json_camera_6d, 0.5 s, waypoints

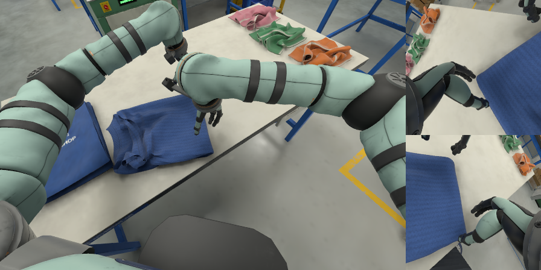R 6 -25 485, -23 72 65, 61 -42 67, 57, tips 12 5 104, 18 74 106, 3 75 105. L -63 -177 585, -33 60 73, -87 12 -49, 58, tips 13 -4 105, 18 -74 106, 3 -75 106. Base. Head 11 49. Camera 1304, -4 -52 -86
{"right": {"position": [0.006, -0.025, 0.485], "rotation": [-0.756, -0.553, 0.350, 0.615, -0.416, 0.670], "gripper": 0.057, "thumb": [0.012, 0.005, 0.104], "index": [0.018, 0.074, 0.106], "middle": [0.003, 0.075, 0.105]}, "left": {"position": [-0.063, -0.177, 0.585], "rotation": [0.378, 0.789, -0.484, -0.866, 0.117, -0.486], "gripper": 0.058, "thumb": [0.013, -0.004, 0.105], "index": [0.018, -0.074, 0.106], "middle": [0.003, -0.075, 0.106]}, "base": [0.000, 0.000, 0.000], "head": [0.201, 0.850]}

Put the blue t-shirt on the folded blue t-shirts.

{"right": {"position": [0.038, -0.005, 0.498], "rotation": [-0.515, -0.724, 0.458, 0.676, -0.015, 0.737], "gripper": 0.057, "thumb": [0.013, 0.004, 0.104], "index": [0.018, 0.074, 0.106], "middle": [0.003, 0.075, 0.105]}, "left": {"position": [-0.015, -0.170, 0.599], "rotation": [0.283, 0.818, -0.501, -0.756, -0.132, -0.641], "gripper": 0.058, "thumb": [0.013, -0.004, 0.105], "index": [0.018, -0.074, 0.106], "middle": [0.003, -0.075, 0.106]}, "base": [0.000, 0.000, 0.000], "head": [0.201, 0.849]}
